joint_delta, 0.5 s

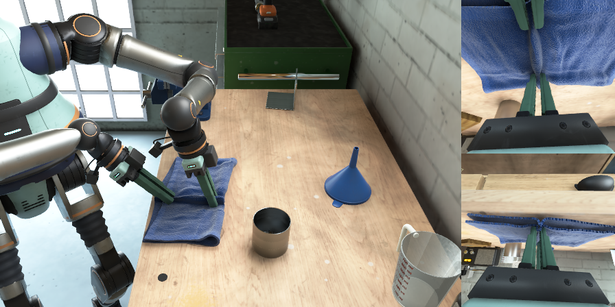R joints 79 -8 -101 92 -143 59 -110, 400 231 20, 47 53 -70, -74 68 2, 7. L joints 56 51 -54 106 55 -104 90, 469 306 20, 19 20 -96, -74 68 0, 8. Torso joints 336. Camera 1048 -87 652, -64 49 -58, 60 80 0

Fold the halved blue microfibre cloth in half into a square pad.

R519506513513522509492498 L520490505496510474497497
